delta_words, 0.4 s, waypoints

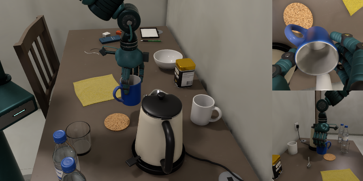R -24 514 765, 0 100 0, 22 0 97, 70, tips 0 -47 144, 35 30 146, 12 40 147, -12 42 147, -35 32 147. Camera 666, 0 58 81, 100 0 0

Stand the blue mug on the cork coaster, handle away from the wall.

R left 46 down 26 near 40 cw 24 close 14t500516498i500500500m500489499r500487499l500495499
